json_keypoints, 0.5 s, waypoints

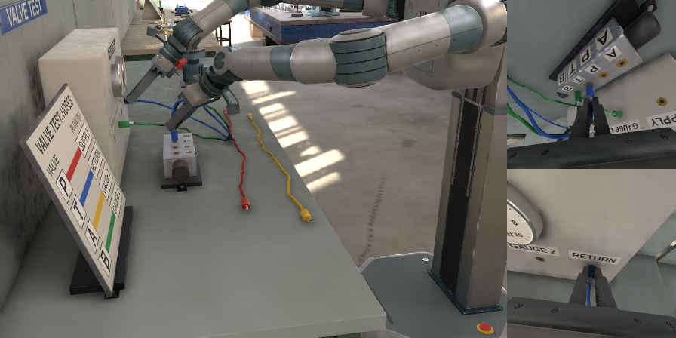R 932 -205 128, 71 0 -71, 0 -100 0, 15. L 813 50 116, 57 -48 -67, 64 77 1, 8. Base. Camera 805 1400 526, -14 -92 -38, -99 16 -2
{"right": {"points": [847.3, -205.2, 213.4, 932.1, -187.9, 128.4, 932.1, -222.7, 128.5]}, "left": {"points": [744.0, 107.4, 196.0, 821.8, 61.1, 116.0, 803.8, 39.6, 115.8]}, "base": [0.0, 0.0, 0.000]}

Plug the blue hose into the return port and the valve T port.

{"right": {"points": [847.5, -205.0, 213.8, 931.8, -195.5, 128.4, 931.8, -215.5, 128.5]}, "left": {"points": [745.2, 107.4, 174.3, 817.0, 60.2, 89.9, 804.2, 44.8, 90.1]}, "base": [0.0, -0.1, 0.000]}
